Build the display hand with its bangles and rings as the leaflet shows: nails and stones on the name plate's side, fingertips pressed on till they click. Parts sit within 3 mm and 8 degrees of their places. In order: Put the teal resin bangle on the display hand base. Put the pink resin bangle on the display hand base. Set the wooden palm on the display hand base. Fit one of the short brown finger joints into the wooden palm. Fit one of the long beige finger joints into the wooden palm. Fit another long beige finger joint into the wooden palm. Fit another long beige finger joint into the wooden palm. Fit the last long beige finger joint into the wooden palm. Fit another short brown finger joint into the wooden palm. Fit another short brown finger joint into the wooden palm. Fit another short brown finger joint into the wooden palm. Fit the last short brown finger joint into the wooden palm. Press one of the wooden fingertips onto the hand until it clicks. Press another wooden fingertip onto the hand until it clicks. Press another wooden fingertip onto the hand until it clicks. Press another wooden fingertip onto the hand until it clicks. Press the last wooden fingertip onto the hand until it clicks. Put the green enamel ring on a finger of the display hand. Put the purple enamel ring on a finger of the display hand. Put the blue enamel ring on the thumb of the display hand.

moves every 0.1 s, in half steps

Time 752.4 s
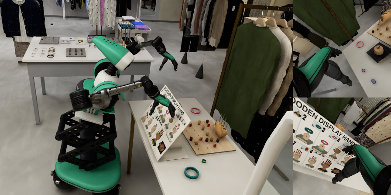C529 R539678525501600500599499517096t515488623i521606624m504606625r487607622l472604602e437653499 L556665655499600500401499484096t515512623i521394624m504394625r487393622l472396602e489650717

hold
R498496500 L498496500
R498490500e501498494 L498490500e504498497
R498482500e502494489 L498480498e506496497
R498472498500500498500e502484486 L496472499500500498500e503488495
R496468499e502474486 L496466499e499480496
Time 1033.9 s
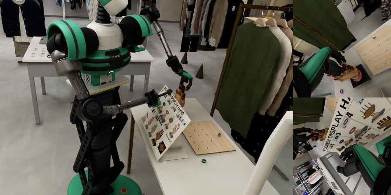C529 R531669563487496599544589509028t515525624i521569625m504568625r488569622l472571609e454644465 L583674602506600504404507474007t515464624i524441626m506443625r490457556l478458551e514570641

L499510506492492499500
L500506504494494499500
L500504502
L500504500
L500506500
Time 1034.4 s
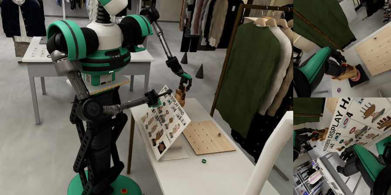C529 R531669563487496599544589509028t515525624i521569625m504568625r488569622l472571609e454644465 L583676603506600500405506470007t515464624i524441626m506443625r490457556l478458551e514571641

L500510500
L500512500
L500514498
hold
L498508500
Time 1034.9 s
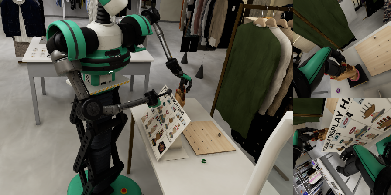C529 R531669563487496599544589509028t515525624i521569625m504568625r488569622l472571609e454644465 L583678603506600500405506470007t515464624i524441626m506443625r490457556l478458551e516572641

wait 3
L500502502t502483494i498511496
Lt502487496i498508497m500504498
L500502500t501496499i499503499m500502499
Lt500501500i500499500m500499500
Lt500501500i500499500m500499500
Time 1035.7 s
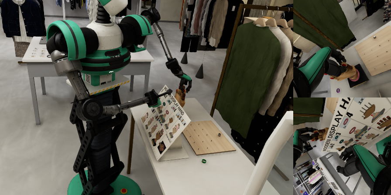C529 R531669563487496599544589509028t515525624i521569625m504568625r488569622l472571609e454644465 L583678603506600500405506470010t515466624i525440626m506442625r490457556l478458551e516572641

Lt500502500i500498500m500498500
Lt500502500i500498500m500497500
L500500500t500505500i500495500m500495500r500501501l500501501
Li499496500m500494501r500501504l500500503
Li499498500m501495501l500502505
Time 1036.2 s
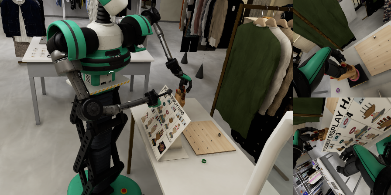C529 R531669563487496599544589509028t515525624i521569625m504568625r488569622l472571609e454644465 L583679603506600500405506470021t515471624i524435626m506435625r490458559l478459553e516572641

Lm501498501r500501507l500501503
L500498500r500501505
L500490500m500501500r500501505l501500502
L500482500t500497500i500504500m500504500l501501504
L500484502t500495500i500506500m500506500
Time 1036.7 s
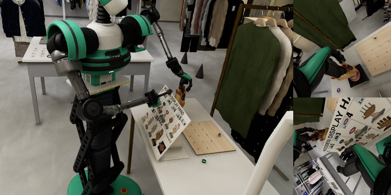C529 R531669563487496599544589509028t515525624i521569625m504568625r488569622l472571609e454644465 L583676603506600500405506469018t515470624i524437626m507437626r490460566l479461558e515572641

L500492500i500506500m500506500
Lt500495500i500506500m500506500
Lt500496500
Lt500499499i500502499m500502499
Lt501493498i499504498m499504498r500500499l500500499
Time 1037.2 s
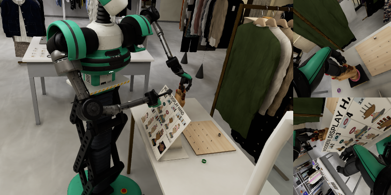C529 R531669563487496599544589509028t515525624i521569625m504568625r488569622l472571609e454644465 L583676603506600500405506470009t515466624i524443626m507442626r490460566l479461559e514571641

Lt502487495i499506497m499506496r500500497l500500497
Lt502484494i498508497m499507496l501500497
L500508498r500500497
L500518496t502485495i498509497m500508497r500500497l501499498
L498524496l501499498
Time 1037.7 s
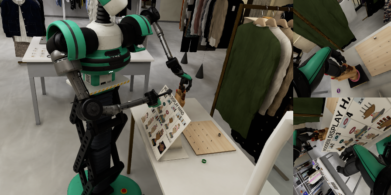C529 R531668563487496599544589509028t515525624i521569625m504568625r488569622l472571609e454644465 L583677603507600500405506470006t515463623i524443625m506443625r490460562l479460555e515572641

L498526498t502486496r500500497l500500498
L500522500498500500500m500509496r500500497l500500498
L500516502
L498504504t502485495r500499497l500499498
L498496504t501489496i499507498m500506497r500499499
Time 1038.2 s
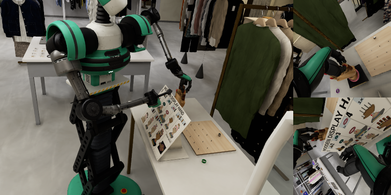C529 R531669563487496599544589509028t515525624i521569625m504568625r488569622l472571609e454644466 L583678603507600500405507469006t515464624i524443625m506442626r490459558l479460552e516573641

L500494504t500496499i499502499m500502499r500500501l500500501
Lt500501500i500499500m500500499
Lt500501500m500499500
Lt500502500i500498500m500498500
Lt500502500i500498500m500497500
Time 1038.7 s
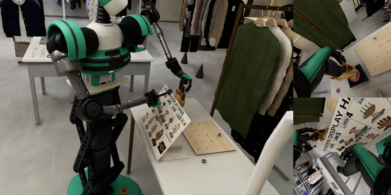C529 R531669563487496599544589509028t515525624i521569625m504568625r488569622l472571609e454644465 L583678603507600500405506470011t514466624i524440626m506440626r491460559l479460554e515572641

hold
Lt501500500
L500496500t501501500i500497500m500497500r500500502l500500502
L500480500t500504500i499495500m500496500r500500504l500500503
L500466500l500500503
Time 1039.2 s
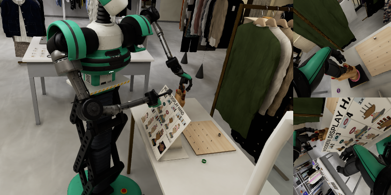C529 R531669563487496599544589509028t515525624i521569625m504568625r488569622l472571609e454644465 L583675603507600499405506470018t515469624i524436626m506436625r491460562l478460556e514571641

L498472500r499499503
Lr500500502l500500502
L500498498r500500502
Lr500500502
Ll500500501
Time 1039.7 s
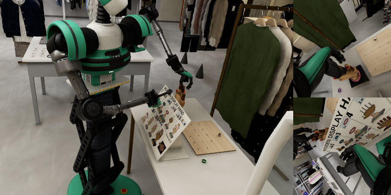C529 R531669563487496599544589509028t515525624i521569625m504568625r488569622l472571609e454644465 L583673603507600500405506470021t515471624i523435626m506435625r490460565l478460558e512569641

R497498488496498500500 L500496500
R491492465488496497500 L500488500l501501501
R486488436481496492500 L506478499502502498500
R480484414473494489500 L517468492506506497500
R477482399467494489500 L534452483511514495500e502490496
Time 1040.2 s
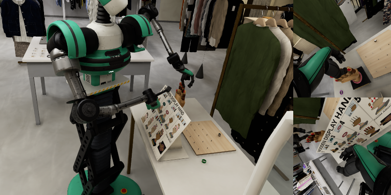C529 R528667550484513598549587497028t515525624i521569625m504568625r488569622l472571609e452640456 L585668602508600502404508472021t515471624i523434626m506435625r490460566l479461559e512567641

R476478393465492487500 L550436477515520493500e509488495
R476480393465492487500 L562426466519524492500t500504501i500497500m500497500e519486494
R474480393465492487500 L563424450519528492500e529488491
R474482395465492489500 L555432431519532494500e537496489
R474482393465490489500 L546442416516534496500
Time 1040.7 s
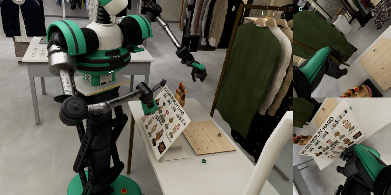C529 R521663523482544588558577474028t515525624i521569625m504568625r488569622l472571609e445629438 L599651590516598514401516498028t514475625i523432626m506432625r490460566l479461559e517565639

R474480395465490489500 L535450405514536497500
R474480395465492489500e461444450 L524462396510536499500
R474480395465492487500e458444454 L512474391508534501500
R474480395465492487500 L501484388506534503500
R474484395465492489500 L488492388504534504500
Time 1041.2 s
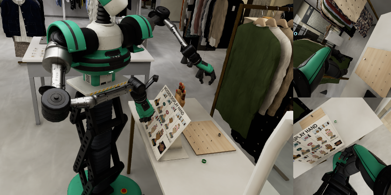C529 R514660496483570570568559456028t515525624i521569625m504568625r488569622l472571609e434616426 L603644564520596517405515529028t514475625i523432626m506432625r490460566l479461559e531569634

R474482397465492489500 L480494388504532504500
R474482397465492489500 L474500391501530506500
R474482397465492489500 L466504392499530508500
R474484397463492488500 L460508396499530510500
R474484397463492488500 L452510397497528510500
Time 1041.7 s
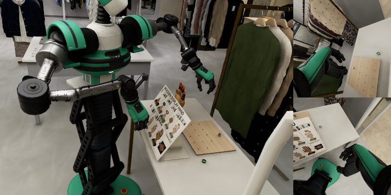C529 R507656469488589543576537446028t515525624i521569625m504568625r488569622l472571609e419606421 L594644537518598513416508553028t514475625i523432626m506432625r490460566l479461559e545578626

R474484397465492489500e436460494 L447510401497528510500
R474484397465492487500e432462500 L441510406495526512500
R473486399465492487500e429464503 L436506408495526514500
R471486401465494489500 L432506411493526513500
R474488409469494489500 L430506415493526513500
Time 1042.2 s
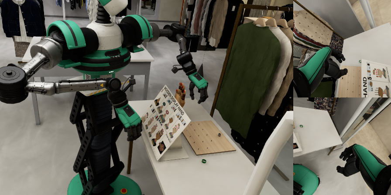C529 R500652442495599514581512443028t515525624i521569625m504568625r488569622l472571609e402597421 L578646514510599506429503570028t514475625i523432626m506432625r490460566l479461559e556587615

R479488422473494489500 L427506419493524515500
R485492442479496492500 L433508427493520513500
R489494463486498497500 L443512440493518511500e522522458
R494498479492500497500 L462518460495512508500
L482520480498506504500
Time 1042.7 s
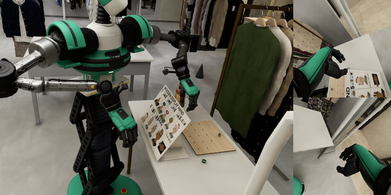C529 R497651430500600500583500444028t515525624i521569625m504568625r488569622l472571609e393594424 L563649499501600500440500580028t514475625i523432626m506432625r490460566l479461559e562595604

L492518495
L498510500
hold
hold
hold
B503499496
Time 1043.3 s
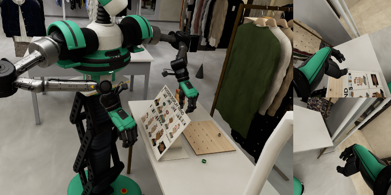C529 R497651430500600500583500444028t515525624i521569625m504568625r488569622l472571609e393594424 L563651499500600500441500580028t514475625i523432626m506432625r490460566l479461559e562596603

B510495486
B520490472
B528486460
B532484455
B531484456
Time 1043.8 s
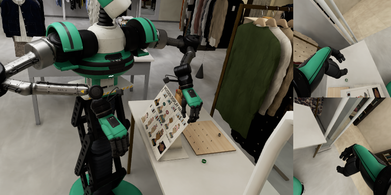C529 R490651414500600500576500435028t515525624i521569625m504568625r488569622l472571609e386594420 L563652474500600500450500587028t514475625i523432626m506432625r490460566l479461559e572596582

B525487464
B515492478
hold
L497494516498500500500
hold
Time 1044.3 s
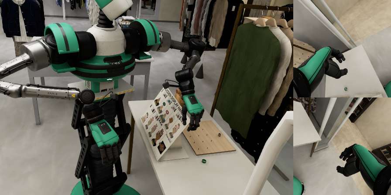C529 R484651408501600500572500431028t515525624i521569625m504568625r488569622l472571609e381594418 L561651464500600500455500589028t514475625i523432626m506432625r490460566l479461559e578596566

hold
hold
hold
hold
hold
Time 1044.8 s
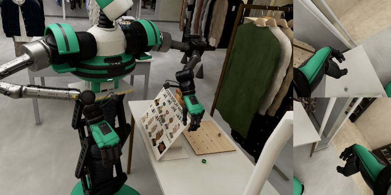C529 R485651406500600500572500431028t515525624i521569625m504568625r488569622l472571609e381594418 L561651463500600500455500589028t514475625i523432626m506432625r490460566l479461559e578596566

hold
R500498502 L500500502
hold
Lt501504500i500495501m499504498
Lt500515501i498482502m499516486
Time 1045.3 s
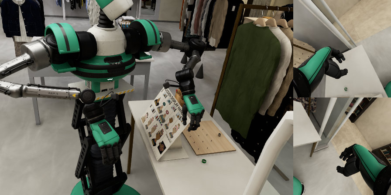C529 R485651407500600500572500431028t515525624i521569625m504568625r488569622l472571609e381594418 L561651463500600500455500589031t515477625i523428626m506435624r490460566l479461559e578596566

Lt500527500i496472500m499525467
Lt500531498i495471497m500517462
L500498502t500523497i494481496m501507467
Lm501502484
R500500500 Lm501502493
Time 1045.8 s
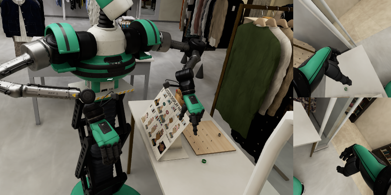C529 R485651407500600500572500431028t515525624i521569625m504568625r488569622l472571609e381594418 L561651464500600500455500589070t515511623i516395624m506457578r490460566l479461559e578596566

Lm500500496
hold
hold
hold
hold
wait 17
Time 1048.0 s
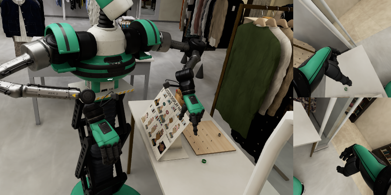C529 R485651407500600500572500431028t515525624i521569625m504568625r488569622l472571609e381594418 L561651463500600500455500589071t515512623i516395624m506457574r490460566l479461559e578596566

L517500517498496502500
L539504533494490506500t500493502i499508502
L564516551491484509500t500487502i499514502
L577534559489482513500t501485500i500516497
L582552556487480513500t500489497i500511494
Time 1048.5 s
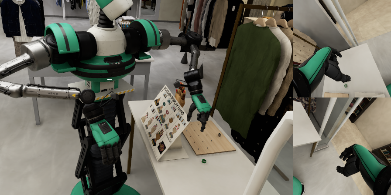C529 R485651407500600500572500431028t515525624i521569625m504568625r488569622l472571609e381594418 L574656473493600494445501584048t515498624i515412624m506457574r490460566l479461559e574590578

L582564548487478513500t500492492i500510486
L577572544487478513500t500490486i501511486
L573578543489480513500t501490485i502510489
L567582543489482511500t501489489i501503495
L561586544491484509500t500495495i500502499
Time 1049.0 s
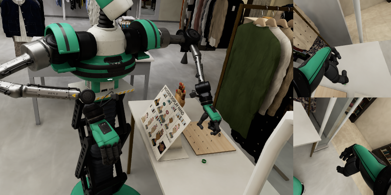C529 R485651407500600500572500431028t515525624i521569625m504568625r488569622l472571609e381594418 L592675483484597482432503573026t516482607i517425607m506457574r490460566l479461559e571588583

L553590544492486507500t500497499i500502500
L547594541494488506500i500502500
L539598539494490504500t501496499i501504499m500500498r500500498l500500499
L533600538494492504500t500500499i500501500m501500500r500501500l500500501
L529600538496494504500t500497499i500504499m500500499r500500499l500500499
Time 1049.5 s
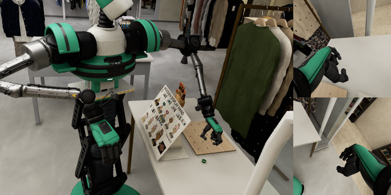C529 R485651407500600500572500431028t515525624i521569625m504568625r488569622l472571609e381594418 L603699492481595475425502566022t516479606i517428607m507457573r490460565l479461559e572596579

L527600536496492504500t500500501i500499501m500500501r500500501l500500501
L520602533494490504500t500500501
L512602531492486507500
L506590524492484507500
L501574518492484507500
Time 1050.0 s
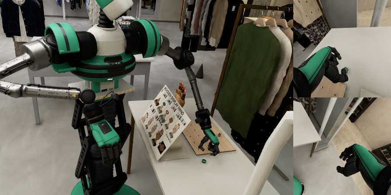C529 R485651407500600500572500431028t515525624i521569625m504568625r488569622l472571609e381594418 L607723499478592468419501558022t516479607i517428608m506457574r490460566l479461560e567616576

L499552510494488504500
L498532504496492504500
L498514500
hold
L500500500
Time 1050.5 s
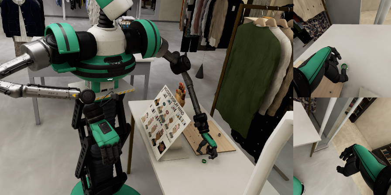C529 R485651407500600500572500431028t515525624i521569625m504568625r488569622l472571609e381594418 L606729501477591465416500554022t516479607i517428608m506457574r490460566l479461560e563623574

hold
hold
L502518496500504500500
L503534492500508498500
L501542490500508498500
L502538494500506500500e486536467
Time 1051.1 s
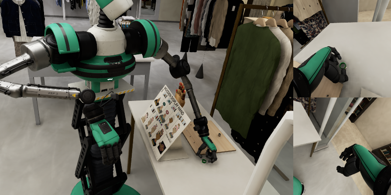C529 R485651407500600500572500431028t515525624i521569625m504568625r488569622l472571609e381594418 L606736499476591466419500558022t516479607i517428608m506457574r490460566l479461560e562628569

L500530496e486530473
L500522500
L500510500
Li499499500
Li499499500
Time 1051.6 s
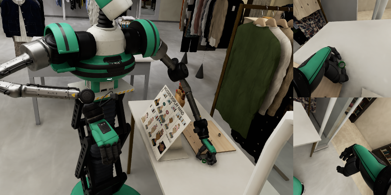C529 R484651407501600500572500431028t515525624i521569625m504568625r488569622l472571609e381594418 L607739499475591466419500559021t517479606i517428607m506457574r490460566l479461560e560632565

Lt499501501
hold
L498506500i499498501
L496500502
L496498502
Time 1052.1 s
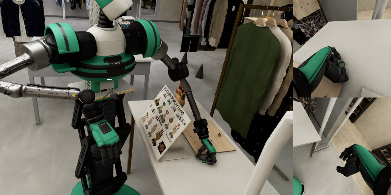C529 R485651407500600500572500431028t515525624i521569625m504568625r488569622l472571609e381594418 L606739499475591466419500559022t517479606i516426607m506457574r490460566l479461560e561631566

hold
Lt499501501
hold
hold
Lt501495500i501506500
Lt501489500i501511500
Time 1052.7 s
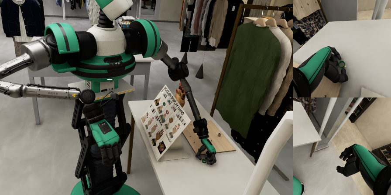C529 R485651407500600500572500431028t515525624i521569625m504568625r488569622l472571609e381594418 L606738499475591466419500559019t517477607i517429608m506457574r490460566l479461560e560631566

Lt501493500i501504500
Lt500498499i500501499m500500499r500500499l500500499
Lt500499498i500501498m500500497r500500497l501500497
Lt500501499i500501499
Lt500500499i500501500m500500497r500500497l501500497
